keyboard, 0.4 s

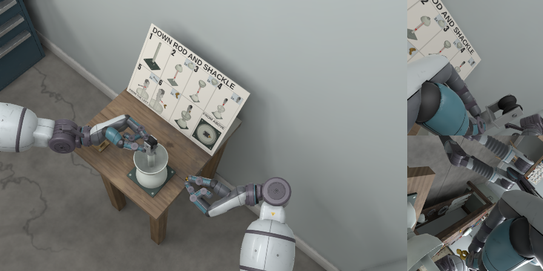R 85 1142 373, -81 5 58, -52 40 -76, 0, tips 22 48 153, 25 67 155, 9 56 78. L -62 1143 491, 83 -2 -56, -56 0 -83, 0, tips 24 -46 153, 24 -71 154, 9 -56 79. Base. Camera 1368, 10 90 42, 99 -11 0

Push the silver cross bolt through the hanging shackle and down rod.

R> a57 r9 w37 i10 e7 l17 thumb 1 5 -2 index 1 -4 -2
